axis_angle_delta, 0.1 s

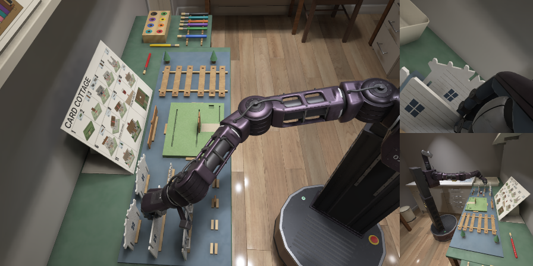R 612 -495 113, 6 -9 -99, 56 -82 11, 0, tips 12 34 103, 19 45 105, 5 45 104, -8 34 51, -17 34 46. Base. Camera 744 -189 877, -45 -40 -80, -61 79 -5

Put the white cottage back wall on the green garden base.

position: -0.1 0.0 0.8; rotation: 0.12 0.08 -0.99 0.3; gripper: 0.0; thumb: 0.6 3.5 -2.3; index: -0.3 -1.7 -0.9; middle: -0.2 -1.7 -1.1; ring: 0.0 0.0 -0.2; little: 0.0 -0.1 -0.1
base: 0.0 0.0 0.0
